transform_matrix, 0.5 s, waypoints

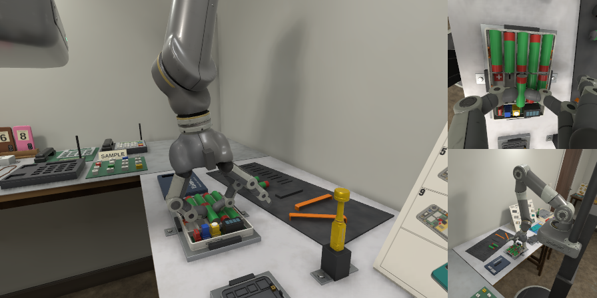R 370 -13 33, 15 4 -99, 98 -14 14, 10, tips 0 -20 158, 30 110 168, 0 14 160, -30 111 167. Camera 184 -407 270, 47 85 -24, 87 -49 -3
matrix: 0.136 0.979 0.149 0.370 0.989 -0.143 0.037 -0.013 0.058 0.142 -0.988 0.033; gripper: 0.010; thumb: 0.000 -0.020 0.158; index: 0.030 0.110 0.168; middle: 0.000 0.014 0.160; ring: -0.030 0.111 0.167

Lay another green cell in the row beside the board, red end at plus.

matrix: 0.136 0.981 0.140 0.370 0.991 -0.136 -0.014 -0.012 0.005 0.141 -0.990 0.031; gripper: 0.000; thumb: 0.000 -0.018 0.157; middle: 0.000 0.011 0.158; ring: -0.030 0.110 0.168
